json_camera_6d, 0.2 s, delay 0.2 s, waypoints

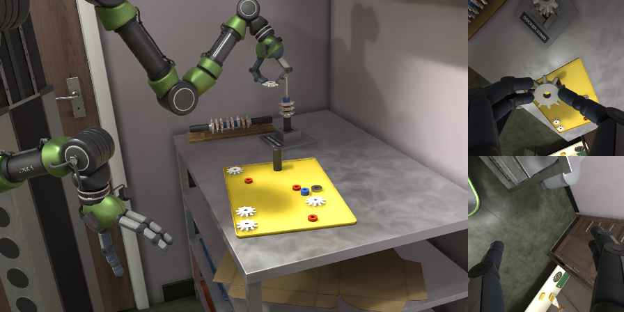R -187 199 924, 60 79 14, 74 -48 -48, 126, tips 0 -75 146, 12 74 147, -12 74 147. L 119 -231 1495, 7 92 39, 86 14 -48, 32, tips 0 25 129, 12 -25 131, -12 -23 131. Base. Camera 1435, -7 -92 -39
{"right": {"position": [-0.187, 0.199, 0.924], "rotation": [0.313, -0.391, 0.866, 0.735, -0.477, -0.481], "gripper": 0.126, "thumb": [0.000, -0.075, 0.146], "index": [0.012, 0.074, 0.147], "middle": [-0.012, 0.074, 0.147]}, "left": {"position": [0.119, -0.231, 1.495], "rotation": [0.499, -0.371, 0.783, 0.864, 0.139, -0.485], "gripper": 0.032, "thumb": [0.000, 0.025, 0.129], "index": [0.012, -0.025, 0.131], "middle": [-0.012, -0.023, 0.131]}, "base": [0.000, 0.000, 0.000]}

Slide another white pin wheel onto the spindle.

{"right": {"position": [-0.187, 0.199, 0.924], "rotation": [0.313, -0.391, 0.865, 0.735, -0.477, -0.482], "gripper": 0.126, "thumb": [0.000, -0.075, 0.146], "index": [0.012, 0.074, 0.147], "middle": [-0.012, 0.074, 0.147]}, "left": {"position": [0.143, -0.286, 1.536], "rotation": [0.341, -0.388, 0.856, 0.938, 0.073, -0.340], "gripper": 0.018, "thumb": [0.000, 0.019, 0.127], "index": [0.012, -0.019, 0.129], "middle": [-0.012, -0.020, 0.129]}, "base": [0.000, 0.000, -0.001]}
